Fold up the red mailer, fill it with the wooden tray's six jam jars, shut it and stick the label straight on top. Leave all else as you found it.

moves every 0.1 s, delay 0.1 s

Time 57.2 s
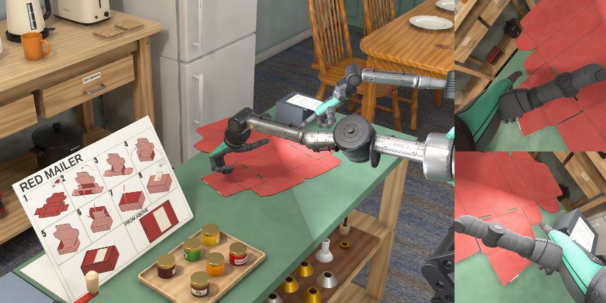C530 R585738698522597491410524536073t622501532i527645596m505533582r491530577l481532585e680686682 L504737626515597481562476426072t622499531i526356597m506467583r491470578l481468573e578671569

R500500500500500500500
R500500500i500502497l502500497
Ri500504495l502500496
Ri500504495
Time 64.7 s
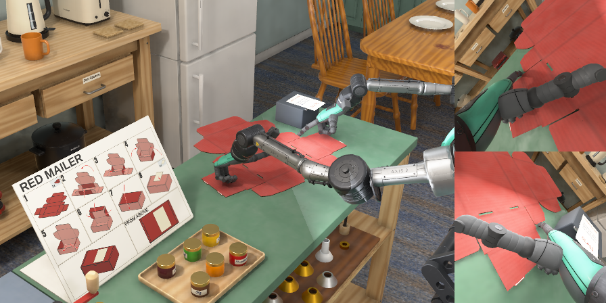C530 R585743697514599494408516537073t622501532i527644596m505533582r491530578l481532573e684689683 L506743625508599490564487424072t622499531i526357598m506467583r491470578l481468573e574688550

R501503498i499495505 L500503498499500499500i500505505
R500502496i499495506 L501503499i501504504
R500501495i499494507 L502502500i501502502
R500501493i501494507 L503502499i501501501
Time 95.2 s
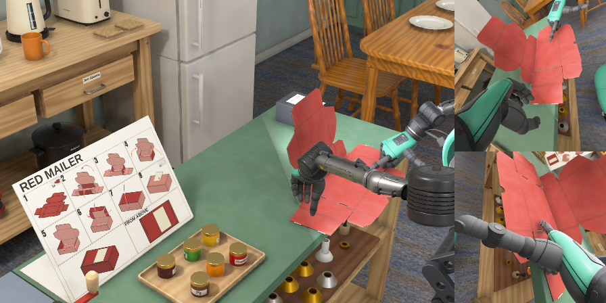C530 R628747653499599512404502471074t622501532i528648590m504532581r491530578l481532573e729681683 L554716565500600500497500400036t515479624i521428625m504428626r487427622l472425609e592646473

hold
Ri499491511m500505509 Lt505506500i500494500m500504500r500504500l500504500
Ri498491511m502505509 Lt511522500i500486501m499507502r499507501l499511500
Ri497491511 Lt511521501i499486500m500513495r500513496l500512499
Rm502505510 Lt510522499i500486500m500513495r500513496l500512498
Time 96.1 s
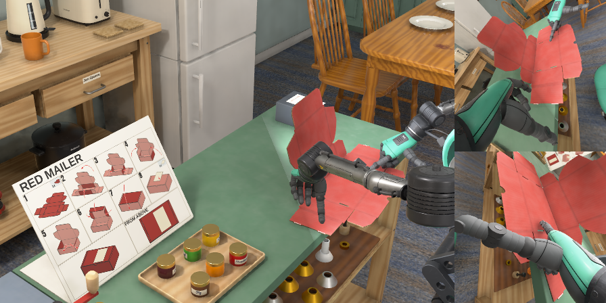C530 R628747653499599512404502471074t622501532i526648590m508532581r491530578l481532573e729681683 L554716565500600500497500400083t538523618i523398624m505451617r488451614l475448605e592646473

Rm497505509 Lt513509491i501487495m500510492r502510493l504509495
Ri501491511 Lt510504494i501487494m501509491r501510492l504509494
Ri501491511m498505508 Lt508502497i501487494m500509491r501509492l503508494
Lt508500497i501488493m501508491r502508491l504508493
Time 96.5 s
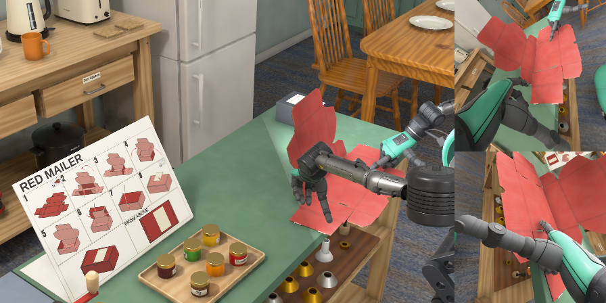C530 R628747653499599512404502471074t622501532i528648590m504532581r491530578l481532573e729681683 L554716565500600500497500400091t554528610i524379616m505465604r490465603l479461597e592646473

Rm500505508 Lt508501496i501488493m500505493r501508491l503507493
Ri499491511m502505508 L499501502t511503492i501489492m500502494r501505492l503505494
Ri498491511m502505509 L503504507499501500500t511501494i501491493m500501496r500503494l503503495
Ri497491511m502505509 L509507513497503500500t510499495m500500496r500501495l502501496
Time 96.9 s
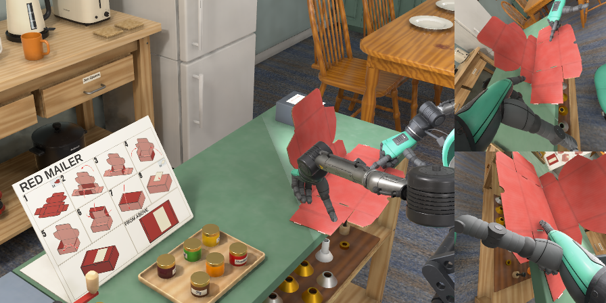C530 R628747653499599512404502471074t622501532i528648590m506532581r491530578l481532573e729681683 L555716566500600500496500400096t565530604i525368609m505469597r492471594l481467590e592647473

Ri497491511 L512508515496504500500t509500495i501495496m500500496r500500496l502501496e493552499
L512509516495504500500t510501492i501495496m500500496r500500496l502501496
Ri499491511m498505510 L515510523494504501500t511501491i501496496m500500496r500500496l502501496
Ri500491511 L518513528492505502500t511502489i500496495m500500496r500500496l502500496
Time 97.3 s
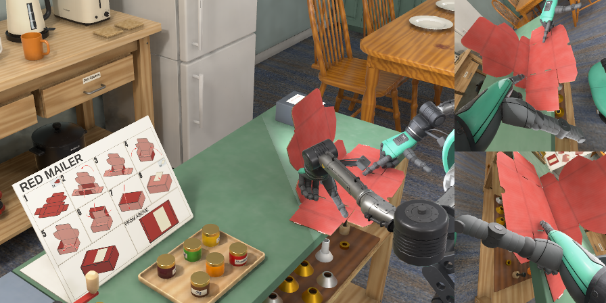C530 R628747653499599513404503471074t622501532i526648590m507532581r491530578l481532573e729682683 L561720572500600493491493401095t579526598i526363605m505469592r492472588l481468586e589675476

Ri501491511m497505509 L521514533492506502500t510500490m500499496r499499496l502500496
Rm498505509 L520514533492506502500t510499489i500496495m500499496r499499497l502500496
Rm498505509 L516514534492506502500t510498490m500499496r499499497l502500496
L513513534491505502500i501496495m500499496r500499497l502500496
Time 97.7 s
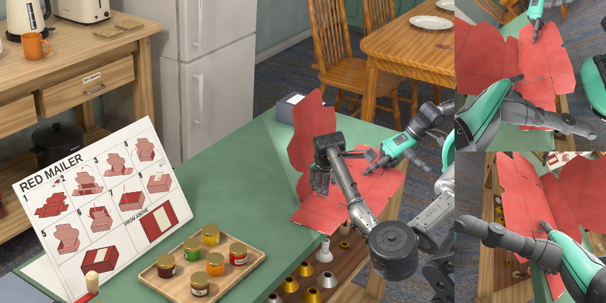C530 R628747653499599513404502471074t622501532i528648590m504532581r491530578l481532573e729682683 L569726585496598481483480403094t592524585i526362604m505468586r491471583l481468581e583693493

Rm501505509 L510513532492504501500t506498494m500499496r500499497l502500496
Ri498491511m502505509 L507513528493504501500t508496490i501496495r500499497l502500496
Ri497491511m502505509 L504515520495503501500t509496489r500499497l502500496
Rm502505509 L502516513t507496491i500496495l502500496
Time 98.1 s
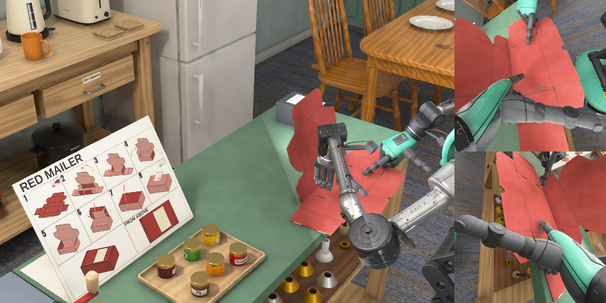C530 R628747653499599512404502471074t622501532i527648590m506532581r491530578l481532573e729682683 L572732596494595470478470407091t602520574i526361602m506467583r491470578l481468576e580700510

L500516507t506497493i500496495l502499496
L499515503500500500500t506496491
Ri500491511m498505509 L499509501t505497491i501496495
Lt505499488
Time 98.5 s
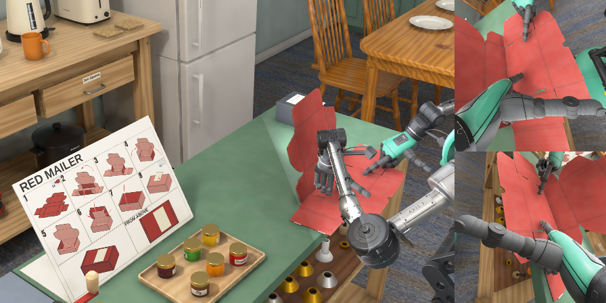C530 R628747653499599513404502471074t622501532i526648590m508532581r491530578l481532573e729682683 L572737598493595470478469407085t610514564i526360601m506467583r492470578l481468572e581701510

Ri501491511m497505509 Lt505497490i501496495
Ri502491511 Lt504496491i500496495
Rm498505509 L499502502t504496488i500496495
L499503502t504497489i500496495
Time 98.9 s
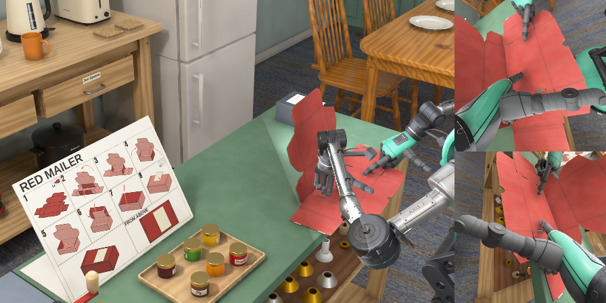C530 R628747653499599512404502471074t622501532i528648591m504532581r491530578l481532573e729682683 L572737598493595470478470407081t617508549i527357598m506467583r492470578l481468572e581701510

Ri500491511 L499504501t503497492i500496495
Ri499491511m501505509 L499504501t502498491
Ri498491511m502505509 L499504501t502499487
Ri497491511m502505509 L499504502t502497487
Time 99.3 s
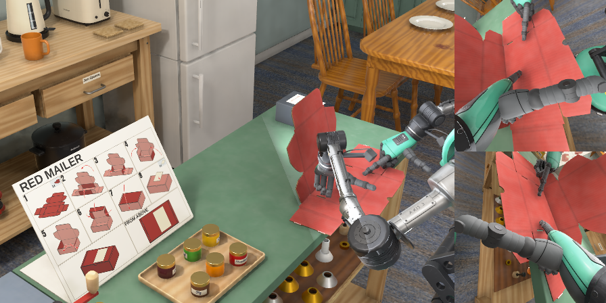C530 R628747653499599512404502471074t622501532i527648591m506532581r491530578l481532573e729682683 L573738598493595470478470407076t621501538i527354594m506467583r492470578l481468572e581702510

Ri497491511m502505509 L498504502
Li501499499
Rm499505509 L499502501i501498497
Ri500491511m497505509 Li501497495
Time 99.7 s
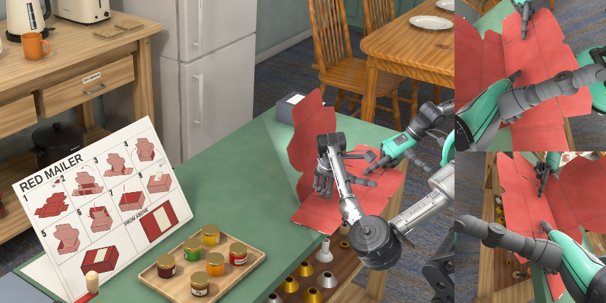C530 R628747653499599512404502471074t622501532i526648591m508532581r491530578l481532573e729682683 L572739598493595471478470407074t622499532i527353592m506467583r492470578l481468572e581702510

Ri501491511
Ri501491511m498505509 Li500501501
Ri501491511m498505509 L498502502i499505507
Ri501491511 L498504502
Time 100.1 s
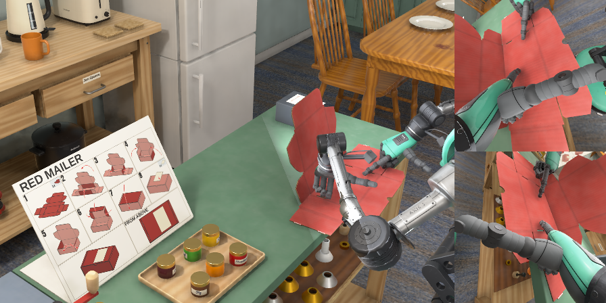C530 R628747653499599512404502471074t622501532i528648591m505532581r491530578l481532573e729682683 L572739598493595471478470407074t622499532i528352591m506467583r492470578l481468572e581702510

L499505501i499507509
Ri499491511m501505509 L499505501i498509511
Rm502505509 Li497509511
Ri498491511m502505509 Li497509511
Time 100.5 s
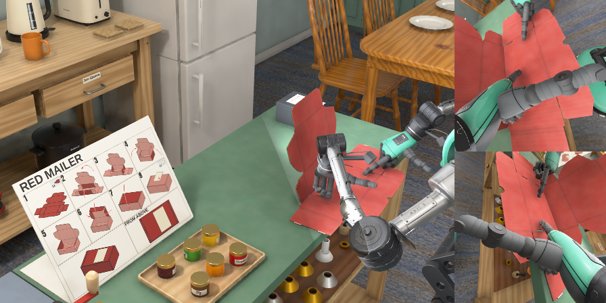C530 R628747653499599512404502471074t622501532i528648591m506532581r491530578l481532573e729682683 L573739598494596473477472407073t622499532i527355595m506467583r492470578l481468572e581702509

Ri498491511m502505509 L498505499i497507508
Ri498491511 Li498503504
Rm500505509 Li500497497
Rm498505509 Li501496495
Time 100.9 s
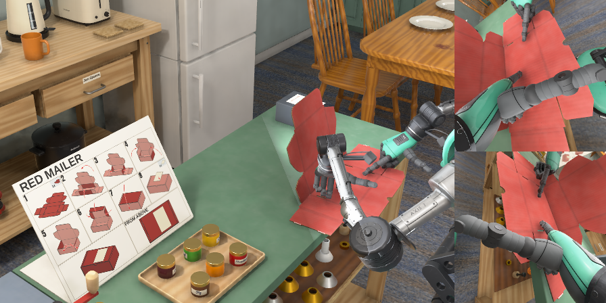C530 R628747653499599513404502471075t622501532i526648590m508533582r491530578l481532573e729682683 L573740598494596473477472407074t622499532i527353593m506467583r492470578l481468572e582702509

Ri501491511 L497505501i501497495
R503517504500502493500i502491511m497505508 L495504504497501501500i501497495
R502517505500503493500i502491511 L493503508497502501500i501499499
R501517505501504493500m498505509 L491502509498503500500i499505507
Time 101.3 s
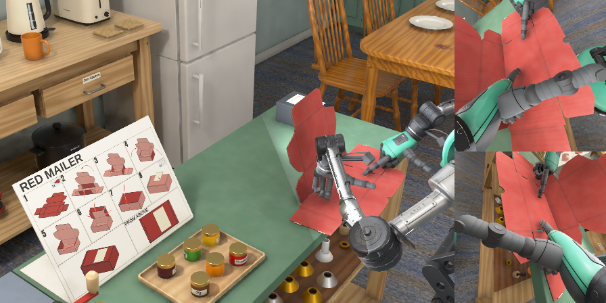C530 R628747653499599512404502472074t622501532i529648591m505533581r491530578l481532573e729682683 L571740599493596471476470408076t622499532i529350587m506467583r492470578l481468572e581702511

R500517506501504493500 L491502509499503500500i498508511
R499517507501504493500i497491511 L490502509499502500500i496508511
R498517508501504493500i493491511m501505510 L489503509498502501500i493509511
R497517509501504492500i490491511m502505510 L489505509498502501500i489509510
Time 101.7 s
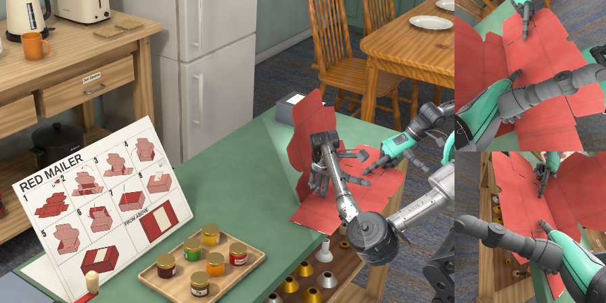C530 R628747653499599512403502476074t622501532i531648591m504532581r491530578l481532573e728683683 L569739602491596473471471409073t622499532i530354594m506467583r492470578l481468572e580702515

R497517509501504492500i489491510m502505509 L489505509498501501500i489507508
Ri489491510m502505509 L490506506
Ri489491510m501505509 Li491505505
R499517509m500505509 Li493502502
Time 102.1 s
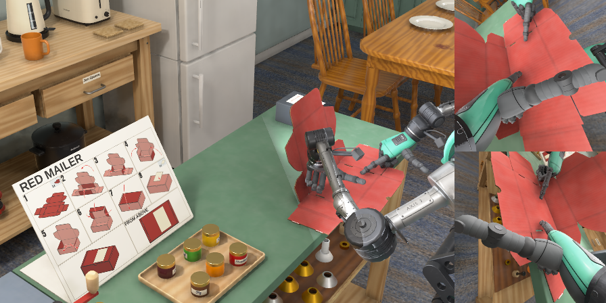C530 R627747653499599512403502476074t622501532i525648591m508531580r491530578l481532573e728683683 L567739604491596474469472409073t622499532i525356597m506467583r492470578l481468572e579702517

Ri493491510m498504509 Li495500499
R500515510i497491511m497504509 L496505502i498498497
R500511509i500491511 L496502503497494501500i501498497
R500507509i503491511m498504509 L496499505497490500500i503501501
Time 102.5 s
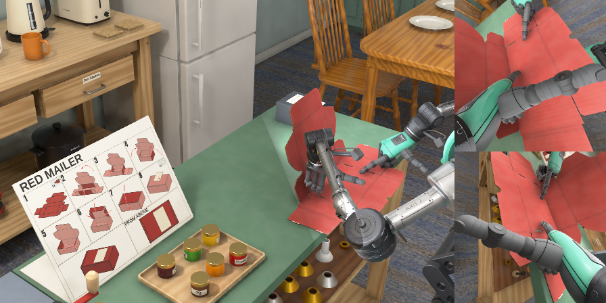C530 R627747653500599513403503476073t622501532i525648591m505531581r491530578l481532573e727683683 L566740604491596473471471409074t622499532i524353592m506467583r492470578l481468572e579702517

R499502508i504491511m498505508 L496496506498489500500i505504504
R501499507500502494500i502491511m499505507 L497495505498491500500i506507507
R509496509498496494500i498491511m501505504 L498496504499493501500i503506507
R517493512496490495500i492491510m502502498 L498498503500495501500i499501502
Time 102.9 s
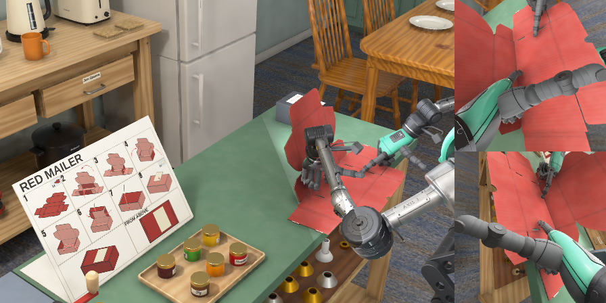C530 R629744656504599510404506472074t622501532i529644597m505537588r491530578l481532573e728681684 L565738606495595470485470406071t622499532i531360600m506467583r492470578l481468572e579702519

R520490512494488496500i490492509m502499495 L498500503500497500500i495498499
R520488512494487496500i491495505m501497495 L498501503500497500500i493496496
R518487512494486497500i497501498m500497497 L497501503500497500500i497498498
R517489510494487499500i504505495 L497501502500497500500i500499499
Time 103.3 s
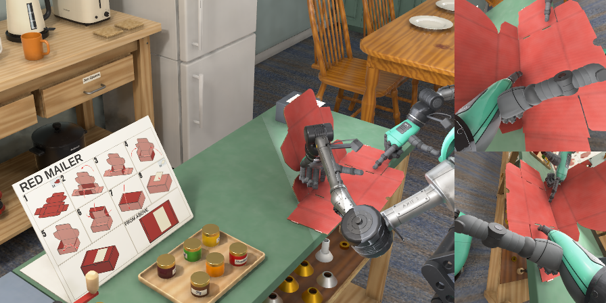C530 R636740660506600504411507456070t622501532i520638603m506534583r491530578l481532573e734672684 L564738607497595470488470405073t622499532i525356597m506467583r492470578l481468572e579702520

R514495507494489501500i506505495 L496500503499497500500i502500500
R511501504495492503500i505503496 L496500504500497500500i503499499
R509505503496493505500i502501498 L495501504500498500500i503498497
R508505503497494505500 L498500500500500500500i501497496
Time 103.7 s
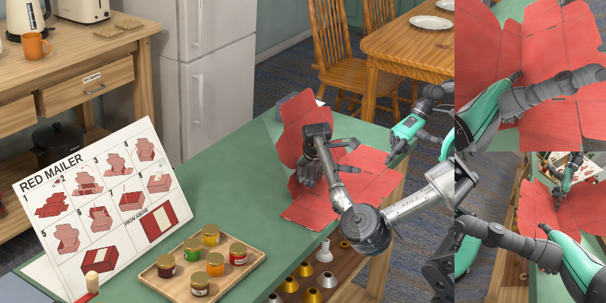C530 R641739662501600497417500444072t622501532i526643597m506534582r491530578l481532573e738667682 L562738609498595469492469405073t622499532i529355595m506467583r492470578l481468572e579702522

L508496486500507500500i498496495
R501501501499499500500 L516493475500513500500
L513495480500510500500i498500500
Li499503505
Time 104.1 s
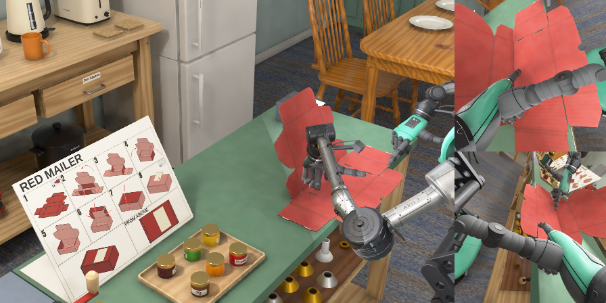C530 R642740663500600495419497441072t622501532i526643597m506534582r491530578l481532573e739666682 L566736602494595470480470407075t622499532i527352591m506467583r492470578l481468572e579701515

hold
Li500502502
Li500499498
R501500499 Li501497496
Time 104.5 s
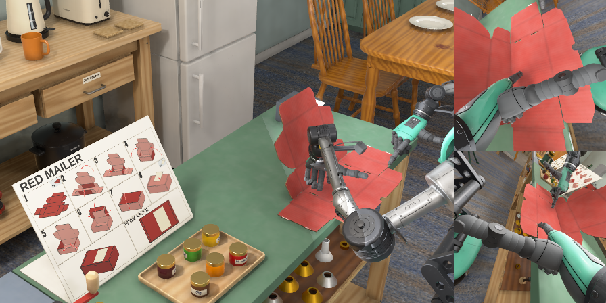C530 R642740663500600495419497441072t622501532i526643597m506534582r491530578l481532573e739666682 L567736602494595470480469407072t622499532i526357598m506467583r492470578l481468572e579701515

L501499498
L501499498
R500500500 L501500498i500499498
hold
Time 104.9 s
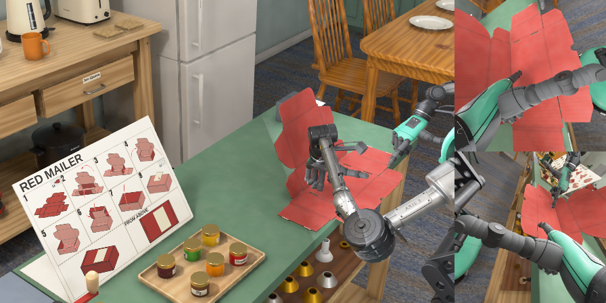C530 R642740663500600495419497441072t622501532i526643597m506534582r491530578l481532573e739666682 L567735601494595470480469407073t622499532i527355595m506467583r492470578l481468572e579701514

hold
Rt500499501 Li500497497
Rt500500499
Rt500500499 Li500498498
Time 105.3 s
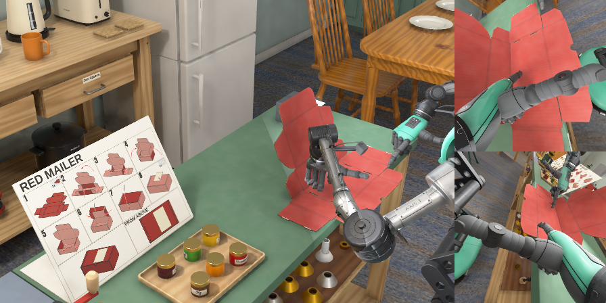C530 R642740663500600495419497441072t622502533i526643597m506534582r491530578l481532573e739666682 L567735601494595470480469407074t622499532i527354594m506467583r492470578l481468572e579701514

Rt500499499 Li500502503
Li500502503
Li500500499
Li500499498
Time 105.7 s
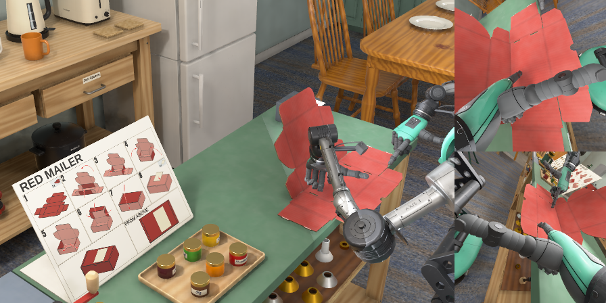C530 R642740663500600495419497441070t622503533i526643597m506534582r491530578l481532573e739666682 L567735601494595470480469407073t622499532i527356596m506467583r492470578l481468572e579701514

hold
Li500497496
hold
hold
R504501484498503505500 L498501501500504500500
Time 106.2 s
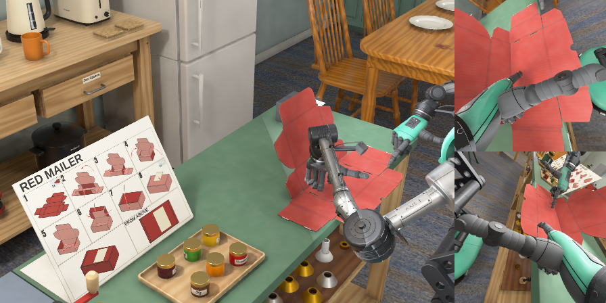C530 R642740663500600495419497441070t622503533i526643597m506534582r491530578l481532573e739666682 L567735601494595470480469407073t622499532i527355595m506467583r492470578l481468572e579701514

R508503468497507510500 L497503501500507501500
R510504460496508512500 L497503501500508501500
R509503462496507511500 L497503500500508500500
R506501476497505507500 L498502500500505500500
